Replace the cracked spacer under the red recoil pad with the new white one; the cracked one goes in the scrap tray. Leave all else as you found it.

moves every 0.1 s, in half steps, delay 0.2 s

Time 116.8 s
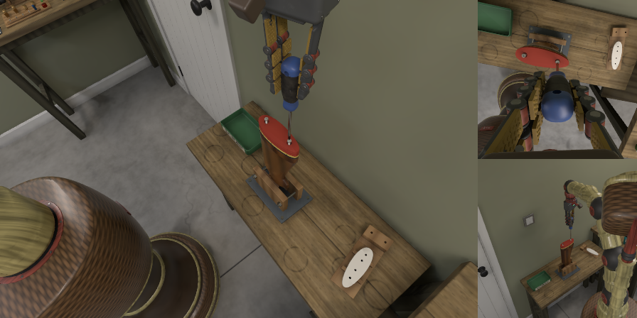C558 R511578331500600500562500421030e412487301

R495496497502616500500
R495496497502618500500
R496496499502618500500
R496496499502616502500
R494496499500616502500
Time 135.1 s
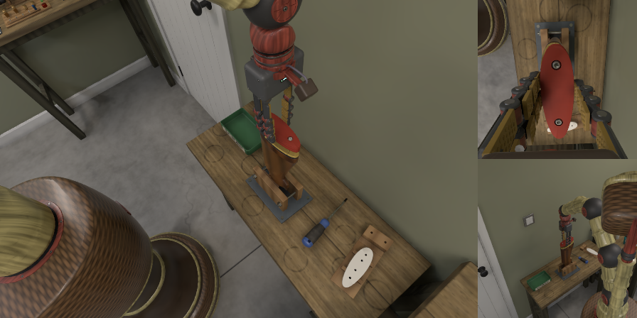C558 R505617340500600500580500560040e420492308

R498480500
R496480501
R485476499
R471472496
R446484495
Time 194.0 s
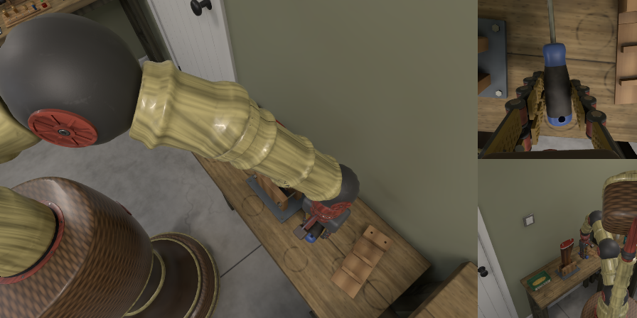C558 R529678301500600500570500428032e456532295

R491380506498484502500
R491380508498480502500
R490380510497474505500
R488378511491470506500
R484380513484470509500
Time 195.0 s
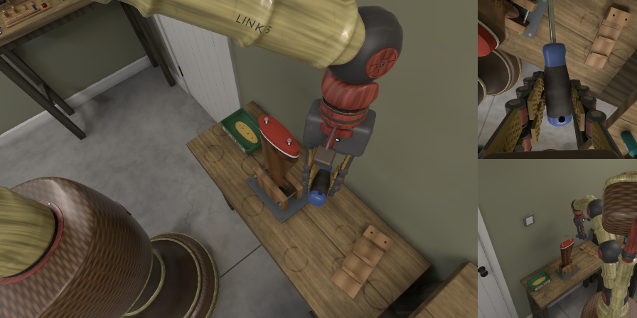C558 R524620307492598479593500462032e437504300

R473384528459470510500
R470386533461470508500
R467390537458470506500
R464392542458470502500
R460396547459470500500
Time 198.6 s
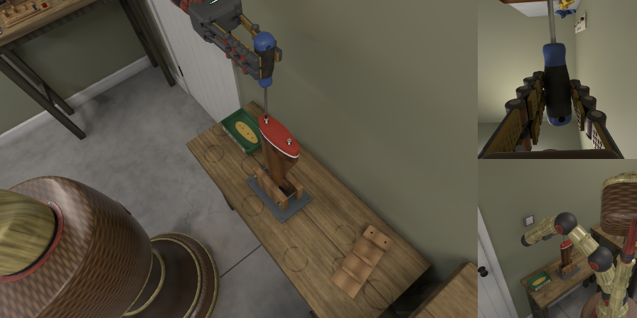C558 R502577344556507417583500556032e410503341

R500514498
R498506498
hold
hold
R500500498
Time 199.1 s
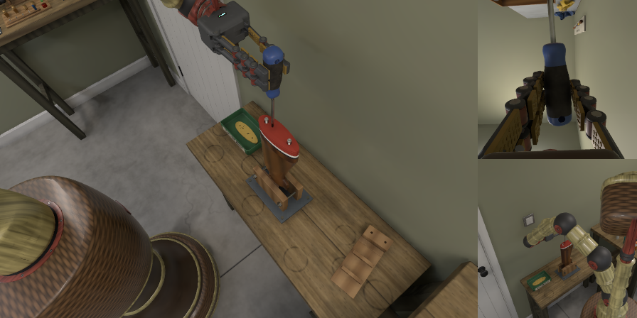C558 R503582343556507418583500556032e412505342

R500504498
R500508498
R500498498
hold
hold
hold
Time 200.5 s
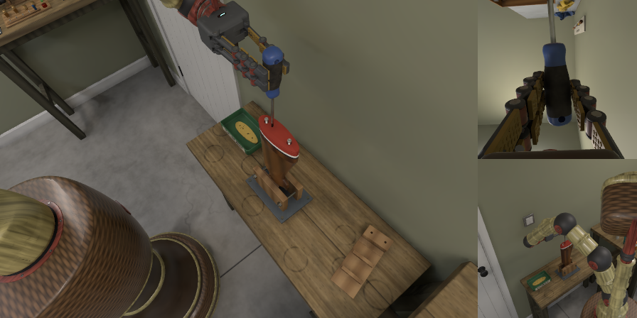C558 R503582343556508418583500556032e411504341

R498504500535500521500
R500506500535500521500
R500508500535500521500
R498508500535500521500
R498508500535498520500
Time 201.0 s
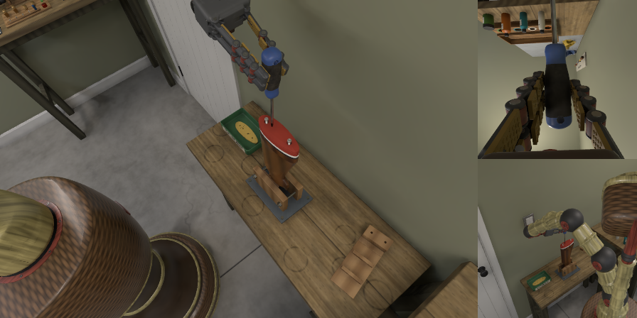C558 R503581343552536422583501556032e407496334

R500508500535498520500
R500508500537500521500
R500510500537500523500
R498510500537498521500
R498510498537498521500
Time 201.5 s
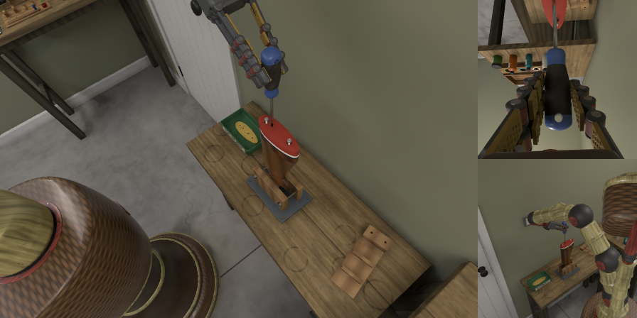C558 R503581343540568438583501555031e404488322

R498510498537500521500
R498510498535500521500
R498510498535500521500
R498510498535500521500
R497510496535500521500
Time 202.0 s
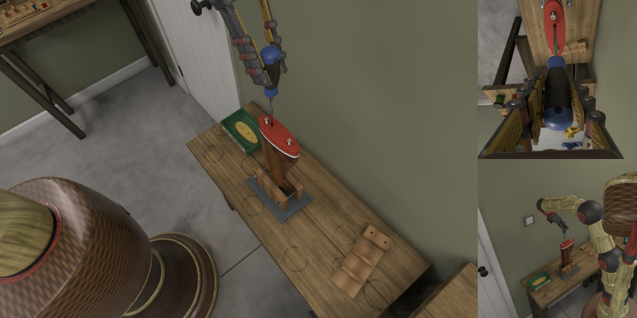C558 R503581344527587459583501556031e403485315

R497510496535500521500
R498510498535500523500
R498510498535498523500
R498510498533498522500
R496508499523500514500
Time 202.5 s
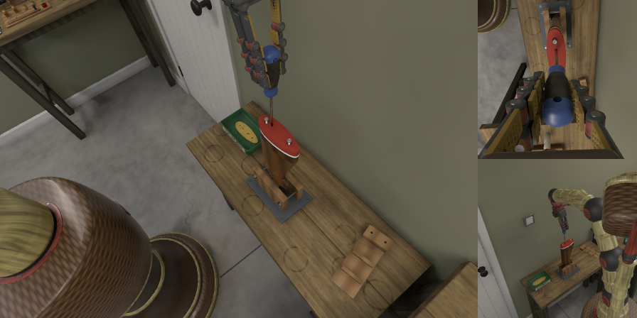C558 R503581343508599486583501556031e406484308

R496508499
hold
hold
R496494501502500500500
R496490499
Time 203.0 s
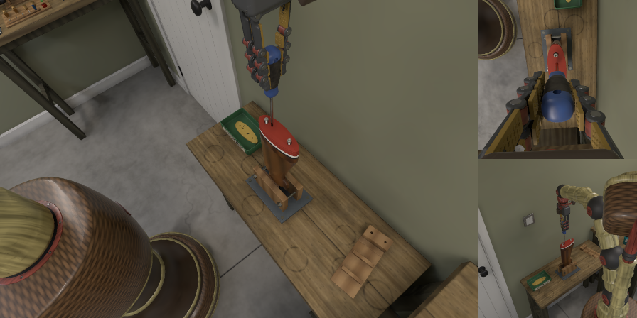C558 R503581343499600500583501556030e409484305

R495482497
R493476493500496498500
R493478495500474498500
R492484500500450500500
R493490506500440500500
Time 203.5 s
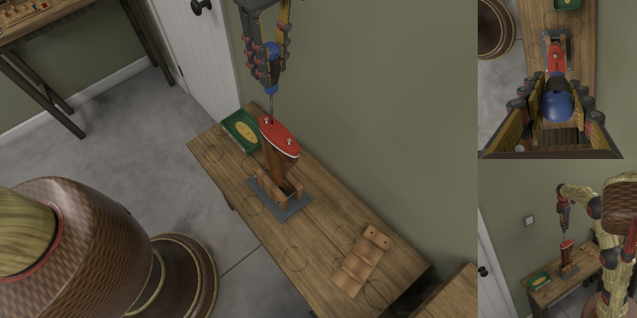C558 R503579343499600501582500557030e408483304

R491494508500438500500
R487496509498438498500
R484496509500438498500
R486496509500438500500
R489496508500438500500
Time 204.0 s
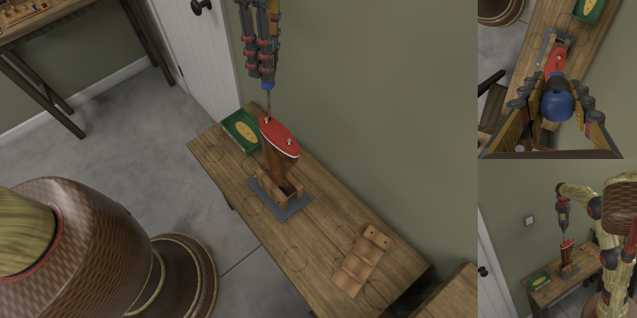C558 R501577344499600500538501593030e406483305

R493498506500436500500
R496498501500440500500
R496496499500464500500
hold
R496496499500498500500
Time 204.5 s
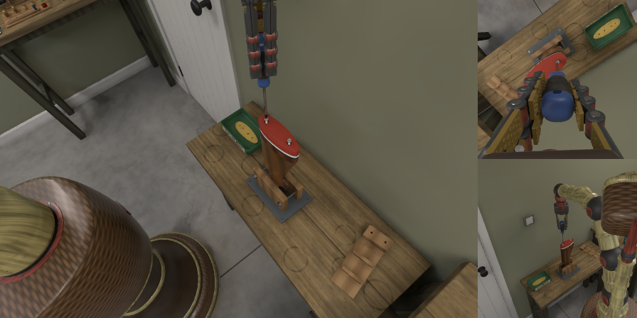C558 R500578346499600500487500599030e406483305

hold
hold
hold
hold
R494496501
R492494502
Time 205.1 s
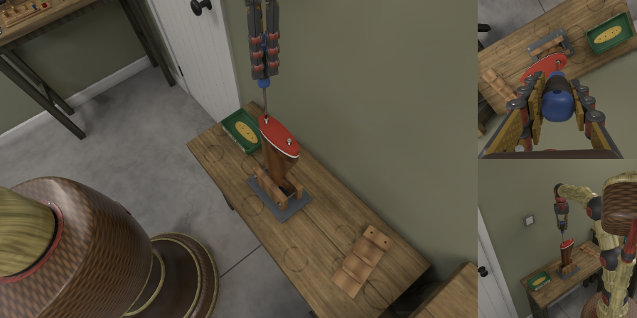C558 R500578346498600499481500598030e406483305

hold
hold
hold
R496498501502500498500
R496500501501500496500
R494502501
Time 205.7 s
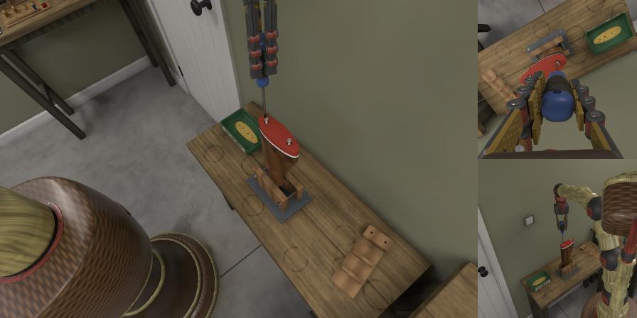C558 R499577346498600500481500598030e406482305

R496504501
R498510500
R498514498
hold
hold
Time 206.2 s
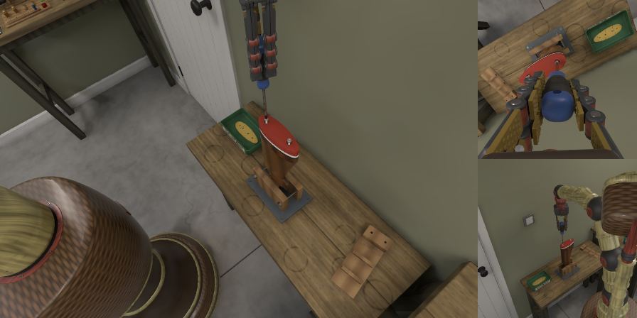C558 R499579346500600500481500598030e405482305

hold
R498510500500546500500
R498510500500594500500
R498510500502614500500
R498510500502614500500
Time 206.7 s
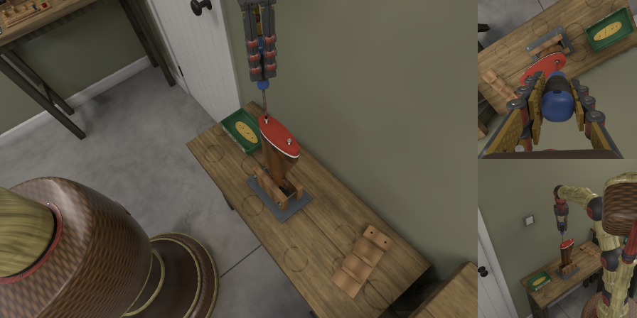C558 R499579346500600500493500600030e406483305

R500510500502614500500
R500510498502614502500
R500510498502616502500
R498510498502616500500
R498510498500616500500
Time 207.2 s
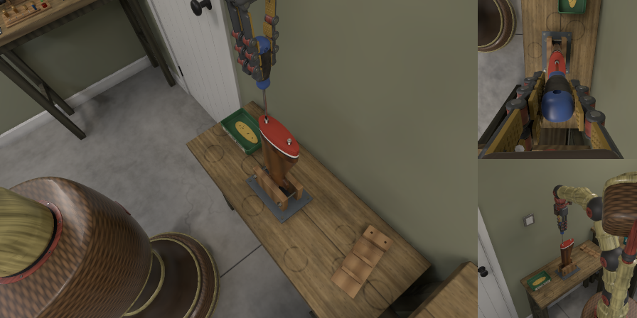C558 R499579347500600500588500548030e406483306

R497510496502614500500
R497510496502614502500
R497510496502616502500
R497510496502616502500
R495510497502616502500
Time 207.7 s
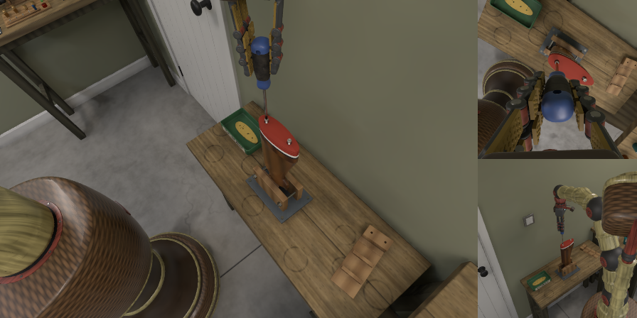C558 R500579347500600500585500448030e407483306

R495510497502616502500
R495510497502614502500
R495510497502614502500
R494510499502616502500
R494510499502616500500
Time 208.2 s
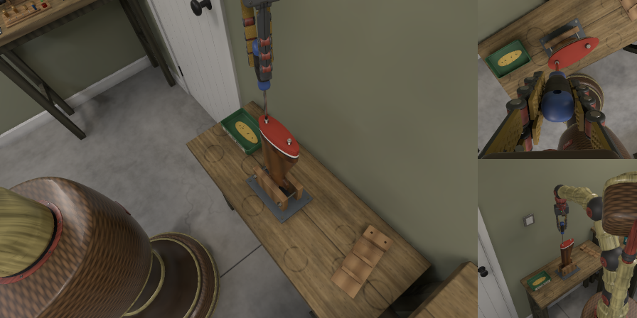C558 R500579346500600500497500400030e407483305

R494510499502616500500
R494510499502616502500
R494510499502616502500
R494510499502614500500
R494510499502614500500
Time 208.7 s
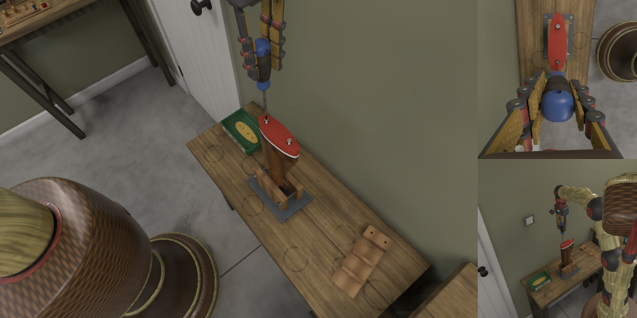C558 R500580346500600500412500453030e406483305

R494510501502616500500
R496510501502616500500
R496510501502614500500
R496508501504608499500
R496498499502570500500
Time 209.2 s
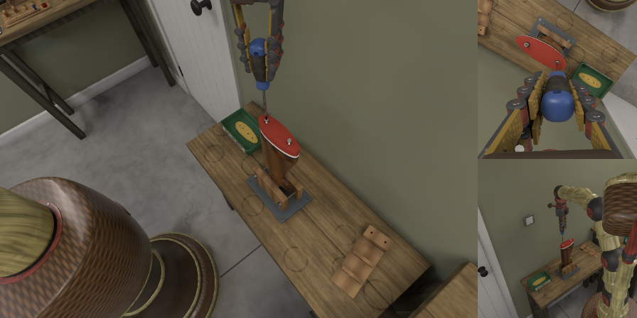C558 R499580346500600499415500553030e406483305

R496490499502518500500
R496486499500458500500
R495486497500410498500
R495492497500388498500
R497496496500384500500
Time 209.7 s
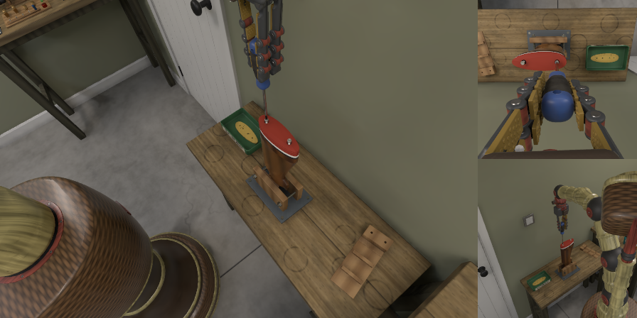C558 R499579346500600500426500567030e405483305

R500496498500384500500
R500496498498384500500
R498496498498384500500
R498496500500384500500
R498496500500384498500
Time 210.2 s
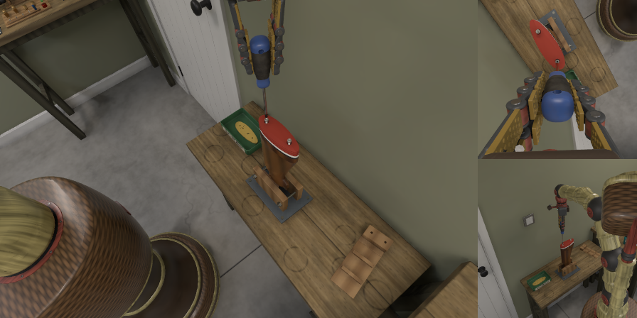C558 R499578346500600500405500468030e405483305

R498496500500384498500
R496496501498384498500
R498496500498384500500
R498496500498384500500
R498496500500384500500
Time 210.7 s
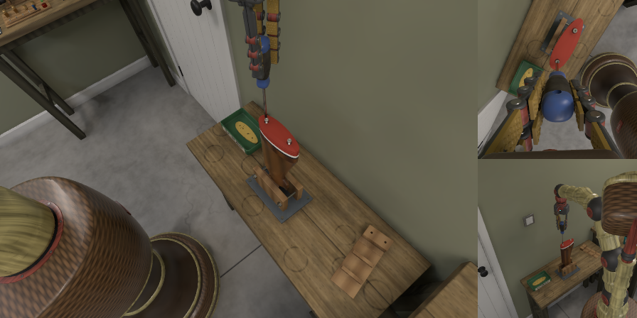C558 R500578346500600500472500404030e406483305

R496496501500384498500
R496496501500384498500
R494496501500382498500
R496496501498382500500
R496496501498384500500
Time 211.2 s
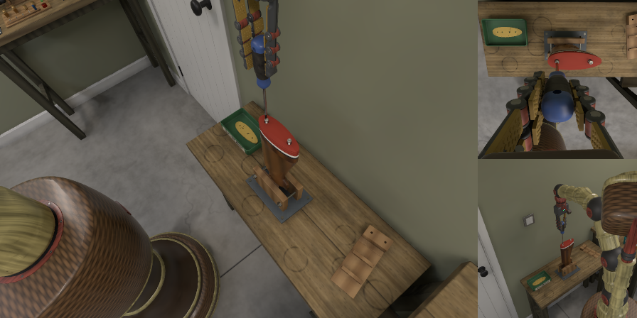C558 R500578346500600500571500429030e406483305

R496496501500384500500
R494496501500384498500
R494496499500392498500
R494500499500430498500
R496504499
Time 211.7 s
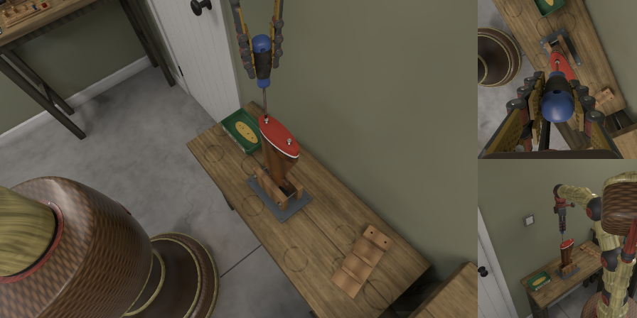C558 R500578347500600499592500538030e405483305

R498508500500496500500
R498510500
hold
hold
R498506498500548500500
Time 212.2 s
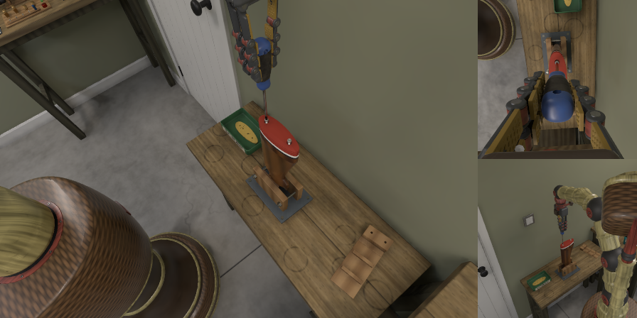C558 R499580347500600500582500557030e406484305

R498506498500596500500
R498506498500616502500
R498506498502618502500
R497506496502618502500
R497506496502618500500
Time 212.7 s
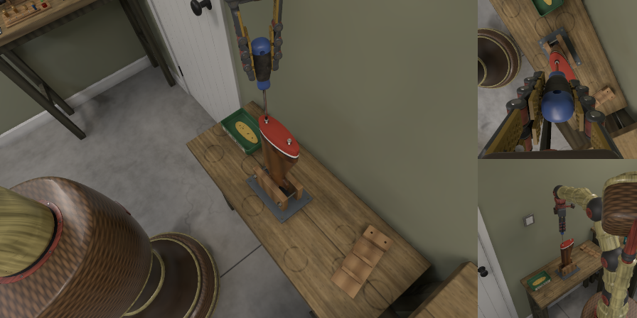C558 R500580347500600499600500495030e406484306

R495506497500618500500
R495506497500618502500
R495506497502618502500
R495506497502618502500
R495506497502618502500
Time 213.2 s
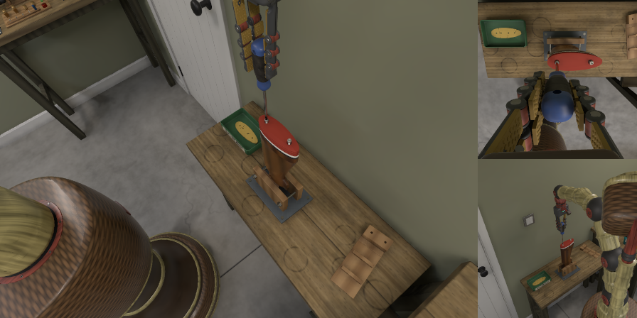C558 R500580346500600500544500410030e406484305

R493506497502620502500
R494506499502620500500
R494506499502618500500
R494506499502618502500
R494506499502618502500
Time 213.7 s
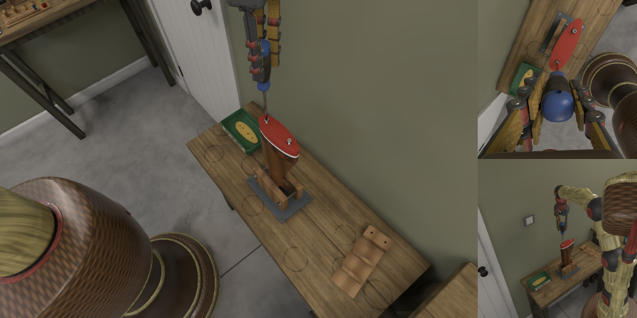C558 R500580346500600500442500419030e406484305

R494506501502618502500
R494506501502618500500
R494506501502618500500
R494506501502618500500
R496506501502620500500
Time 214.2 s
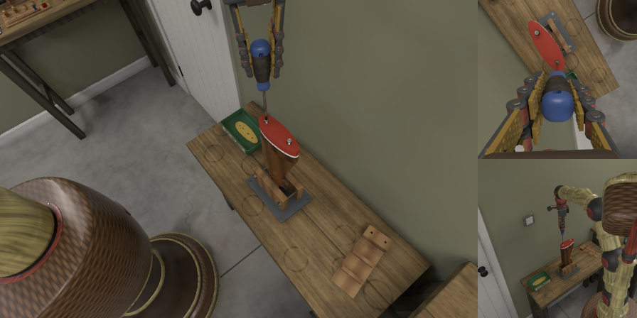C558 R499580346500600500400500501030e406484305

R496504501502612500500
R496496501502572500500
R496488499502520500500
R498486498502458500500
R497486496502410500500
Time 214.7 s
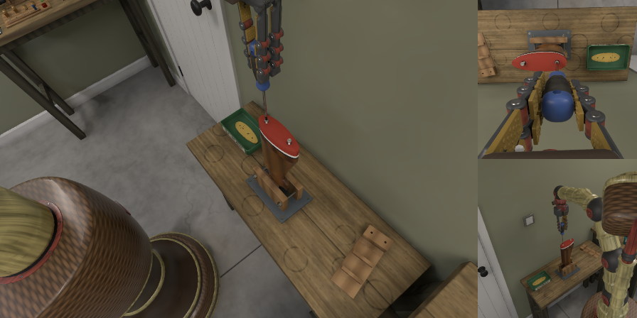C558 R499580346500600499442501582030e405484305

R495492497500388498500
R495494497498384498500
R498496498498384498500
R500496500498384500500
R498498498498384500500
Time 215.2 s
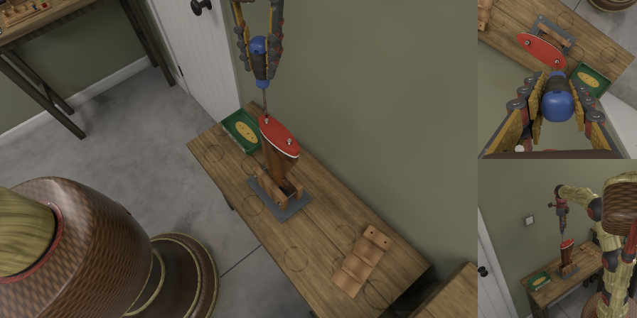C558 R499578346500600501402500520030e405483304

R498496498500384500500
R498494498500384500500
R498494500500384498500
R498496500500384498500
R498496500498384498500
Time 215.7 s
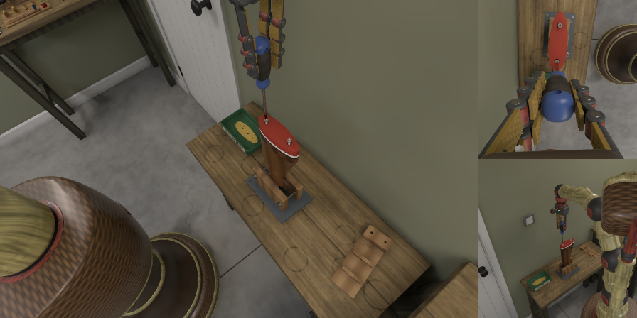C558 R499578346499600501435500424030e405484305

R498496500498382500500
R496496503498382500500
R496496503500384500500
R496496501500384498500
R496496499500384498500
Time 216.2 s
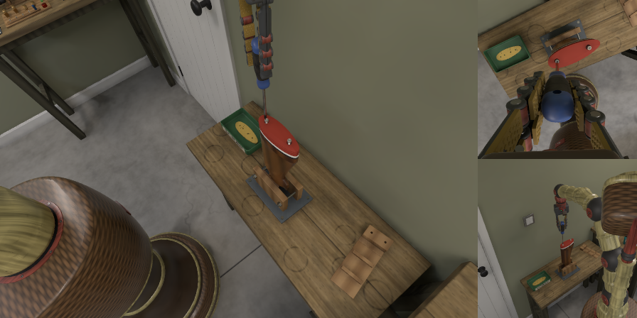C558 R500578346499600500546500411030e406484305

R496496501500384498500
R496496501498384500500
R496496501498384500500
R496496501500384498500
R494498499500390498500
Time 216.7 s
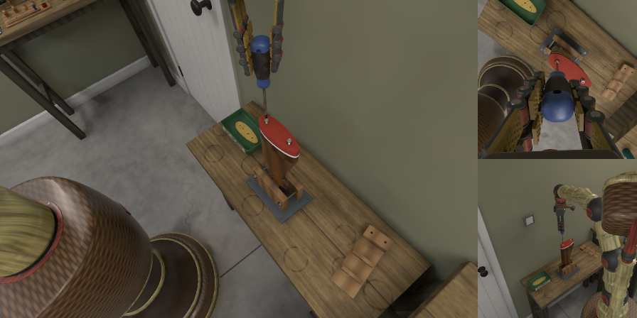C558 R500578347499600499600501497030e406484305

R494500499500430498500
R496504499500474500500
R496508501
R498510500
R496506499
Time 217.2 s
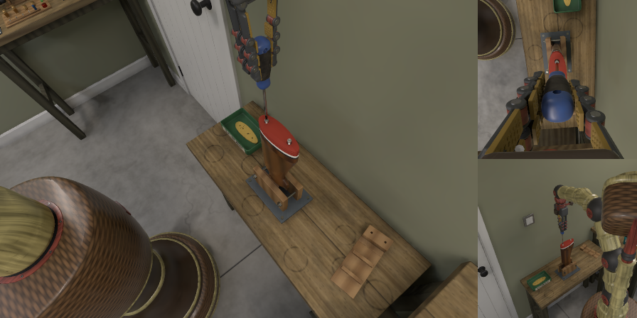C558 R499579347500600500582500557030e405484305

R496506499
hold
hold
R498506498500548500500
R498506498500596500500
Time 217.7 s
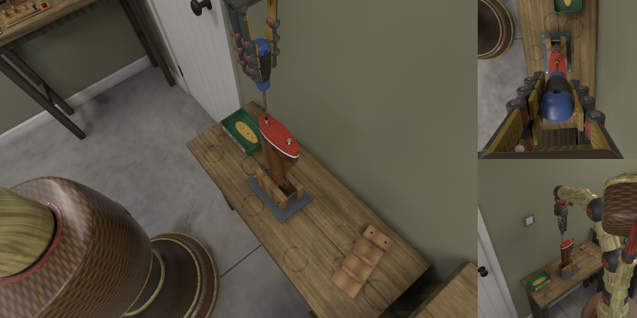C558 R499580347500600500582500557030e406484305

R498506498502616502500
R498506498502616502500
R497506496502618502500
R497506496502618502500
R497506496502618502500
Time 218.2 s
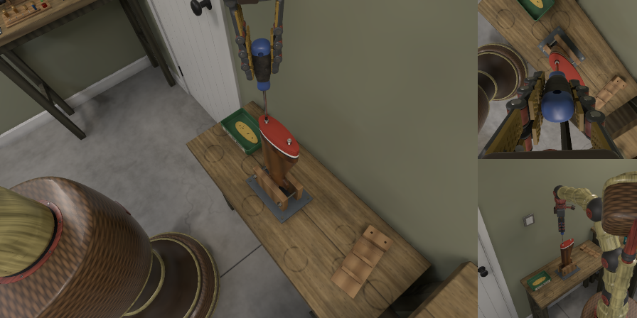C558 R500580347500600500599500485030e406484305

R496506499500618502500
R496506499500620500500
R493506497502620500500
R495506495502618500500
R495506497502618502500
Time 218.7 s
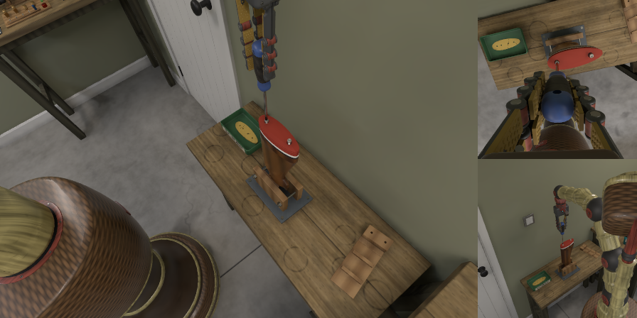C558 R500580346500600499534499406030e407485306

R496506499502618502500
R494506499502618502500
R494506499502618500500
R494506499502618500500
R494506499502618500500
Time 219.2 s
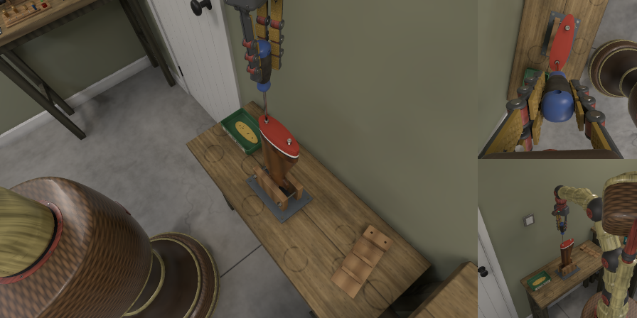C558 R500580346500600500434500425030e406484305

R494506499502620500500
R494506501502620500500
R496506501502618502500
R496506501502618502500
R496504501502610500500
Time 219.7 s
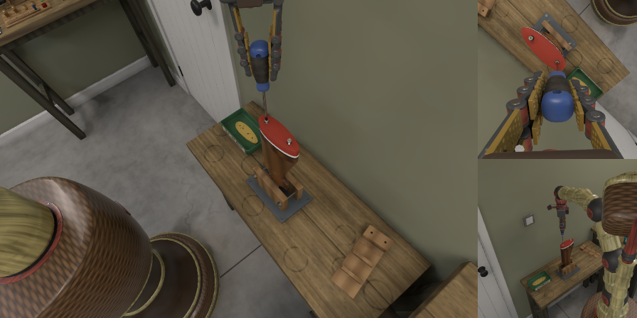C558 R499580346501600500405501533030e405484305

R496496501502570500500
R496488499502520500500
R498486498500460500500
R498486498500412500500
R495492497500388500500
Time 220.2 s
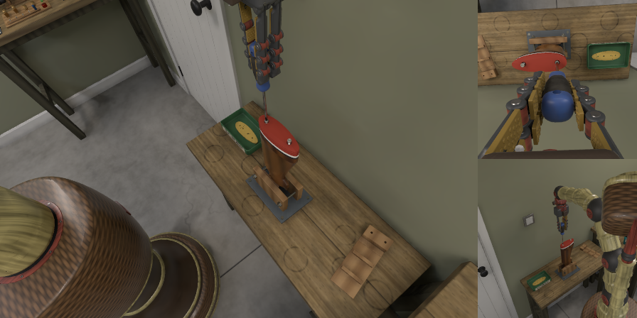C558 R499580346500600500441500581030e405484305

R495496497500384498500
R498498498500384498500
R498496498498384500500
R500496498498384500500
R500496500500384500500
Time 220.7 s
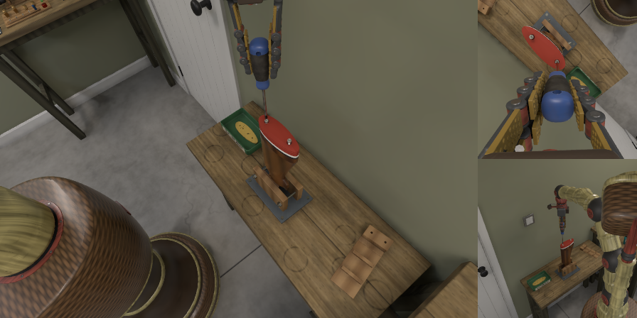C558 R499579346500600501401500489030e405484305

R498496500500384498500
R496496499500384498500
R496496499498382498500
R498496500498382500500
R498496502498384500500
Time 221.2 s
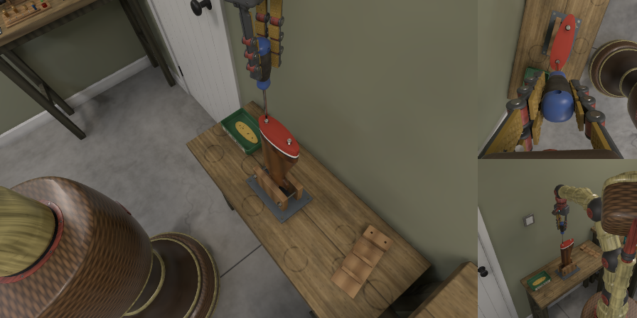C558 R500579346500600501462500407030e405484305

R498496502500384500500
R496496501500384498500
R496496501500384498500
R494494501500384498500
R496496501498384500500
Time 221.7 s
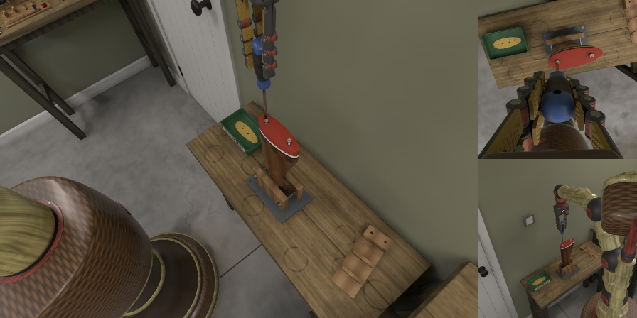C558 R500579346499600500555500416030e406484305

R496496501498384498500
R496498501500382498500
R494494499500382500500
R494496499498392500500
R496500501500432498500
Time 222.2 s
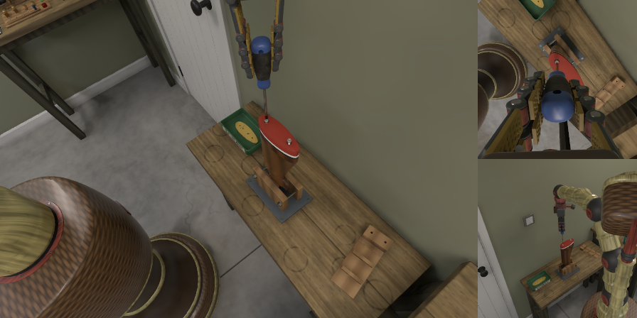C558 R500579347500600500600500508030e405484305

R496506501500474500500
R496508499500496500500
R498510498
R496506499500500500500
hold
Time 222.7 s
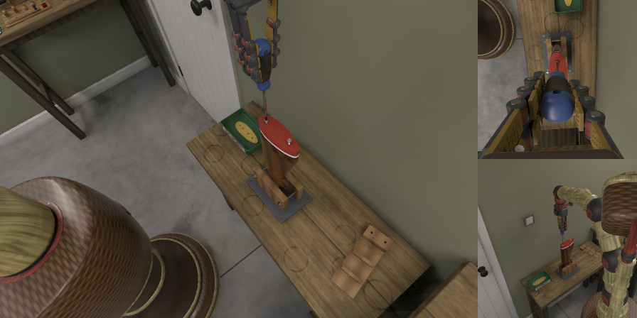C558 R499581347500600500582500557030e406484305

hold
R498506500500548500500
R498506498500596502500
R500506498502616502500
R497506496502618500500
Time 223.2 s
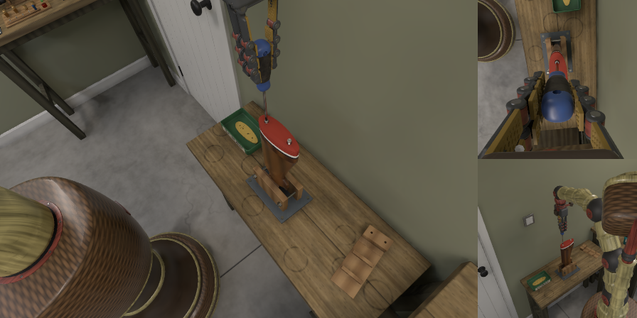C558 R499581347500600499593500537030e406485306

R497506496502618500500
R497506496502618500500
R498506498500618502500
R498506498500618502500
R495506497502618502500
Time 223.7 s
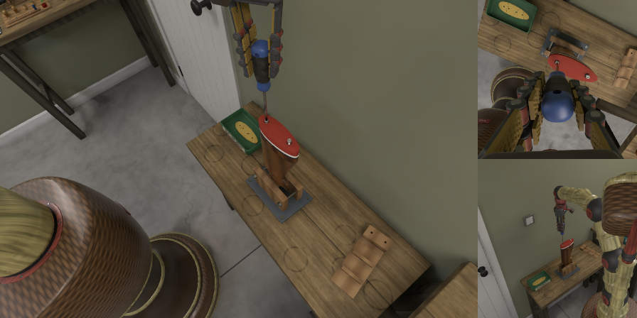C558 R500581346500600500584500445030e406485305

R495506495502618500500
R493506497502620500500
R495506497502620502500
R496506499502618502500
R494506499502618502500
